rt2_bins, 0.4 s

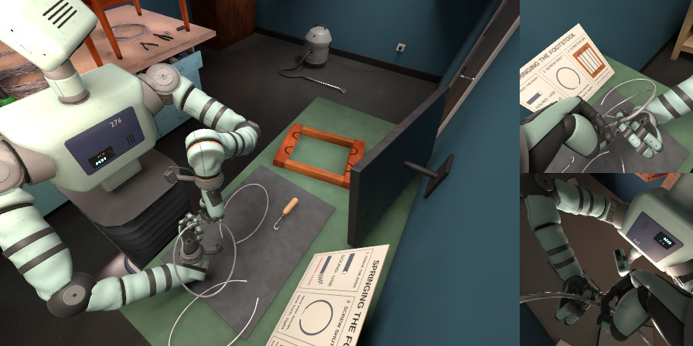R 419 -15 286, 50 16 85, -86 17 47, 0, tips 12 34 90, 16 42 92, 6 38 53. L 418 7 274, -42 -17 -89, -90 18 39, 0, tips 11 -47 86, 20 -23 79, 5 -38 53. Base. Camera 720 -182 834, -37 54 -76, 82 58 1

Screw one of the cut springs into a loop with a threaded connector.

0 125 131 128 127 127 128 254 127 120 137 126 135 136 128 128 127 123 131 128 131 177 121 254 126 135 133 127 122 131 128 128 130 128 128 128
